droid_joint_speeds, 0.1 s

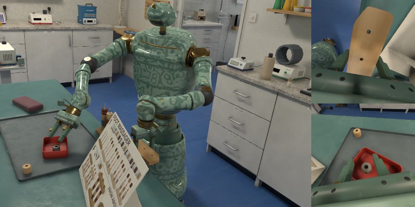R joints 85 13 -98 55 43 -46 -97, 770 -111 787, 78 4 -63, 8 -100 3, 50. L joints 79 34 -71 71 104 -108 -44, 606 258 790, 0 1 -100, 92 -39 0, 68. Torso joints 236. Base. Camera 1546 873 1463, -79 -48 -37, -55 83 8

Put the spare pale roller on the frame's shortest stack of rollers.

[-0.08, -0.16, 0.13, -0.03, -0.30, -0.54, 0.69, 0.55, 0.00, 0.00, 0.00, 0.00, 0.00, 0.00, 0.01, 0.43, 0.000, 0.000, 0.000, 0.00]
